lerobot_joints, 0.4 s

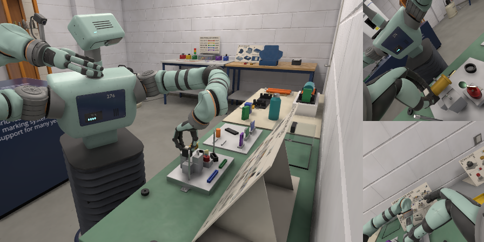R joints 84 82 -21 134 108 -66 143, 400 -76 399, 3 95 -30, 98 -8 -16, 81, tips 13 -10 103, 18 89 104, 3 90 105. L joints 102 55 -83 82 -89 126 31, 470 161 119, -5 7 -100, 92 40 -2, 23, tips 12 -20 104, 16 -56 106, 3 -56 105. Torso joints 185. Base. Camera 1022 -229 469, -78 52 -36, 56 83 -2
{"right_j1.pos": 84.2, "right_j2.pos": 82.0, "right_j3.pos": -20.6, "right_j4.pos": 133.8, "right_j5.pos": 108.0, "right_j6.pos": -65.6, "right_j7.pos": 143.5, "right_grip.pos": 100, "right_thumb_x.pos": 12.6, "right_thumb_y.pos": -10.3, "right_thumb_z.pos": 103.3, "right_index_x.pos": 17.8, "right_index_y.pos": 89.0, "right_index_z.pos": 104.3, "right_middle_x.pos": 3.4, "right_middle_y.pos": 89.6, "right_middle_z.pos": 105.3, "left_j1.pos": 101.7, "left_j2.pos": 54.8, "left_j3.pos": -82.5, "left_j4.pos": 82.3, "left_j5.pos": -88.7, "left_j6.pos": 125.9, "left_j7.pos": 30.8, "left_grip.pos": 29, "left_thumb_x.pos": 12.2, "left_thumb_y.pos": -20.4, "left_thumb_z.pos": 104.3, "left_index_x.pos": 16.4, "left_index_y.pos": -56.1, "left_index_z.pos": 105.5, "left_middle_x.pos": 2.7, "left_middle_y.pos": -56.1, "left_middle_z.pos": 105.3, "t1.pos": 185.4, "forward.pos": 0.0, "left.pos": 0.0, "turn_left.pos": 0.0}

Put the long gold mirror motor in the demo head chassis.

{"right_j1.pos": 84.2, "right_j2.pos": 82.0, "right_j3.pos": -20.6, "right_j4.pos": 133.8, "right_j5.pos": 108.0, "right_j6.pos": -65.6, "right_j7.pos": 143.5, "right_grip.pos": 100, "right_thumb_x.pos": 12.6, "right_thumb_y.pos": -10.3, "right_thumb_z.pos": 103.3, "right_index_x.pos": 17.8, "right_index_y.pos": 89.0, "right_index_z.pos": 104.3, "right_middle_x.pos": 3.4, "right_middle_y.pos": 89.6, "right_middle_z.pos": 105.3, "left_j1.pos": 101.8, "left_j2.pos": 54.4, "left_j3.pos": -82.8, "left_j4.pos": 82.8, "left_j5.pos": -89.3, "left_j6.pos": 125.6, "left_j7.pos": 30.5, "left_grip.pos": 10, "left_thumb_x.pos": 15.3, "left_thumb_y.pos": -46.5, "left_thumb_z.pos": 95.2, "left_index_x.pos": 16.6, "left_index_y.pos": -37.8, "left_index_z.pos": 99.3, "left_middle_x.pos": 3.3, "left_middle_y.pos": -46.9, "left_middle_z.pos": 102.0, "t1.pos": 185.4, "forward.pos": 0.0, "left.pos": 0.0, "turn_left.pos": 0.0}
